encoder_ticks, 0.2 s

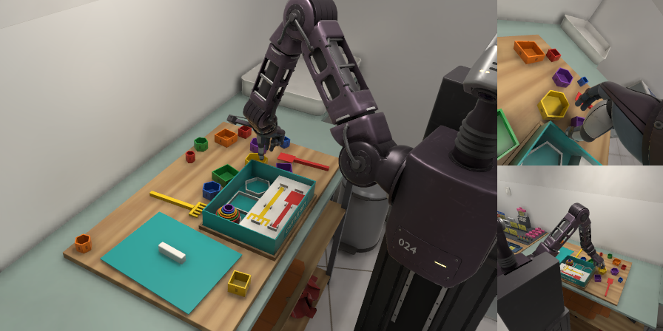R joints 16 140 -100 124 -97 42 -25, -59 -519 99, 0 1 -100, -95 -30 0, 39, tips 12 14 105, 20 65 105, 5 65 105, -8 33 56, -18 33 50. Torso joints 603. Base. Camera 745 107 773, -62 -53 -58, -67 74 5
2226,3639,905,3462,947,2521,1761,39,12,14,105,20,65,105,5,65,105,-8,33,56,-18,33,50,603,0,0,2048

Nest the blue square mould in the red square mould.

2269,3611,793,3350,1042,2485,1668,39,12,14,105,20,64,105,5,65,105,-8,33,56,-17,33,50,603,0,0,2048
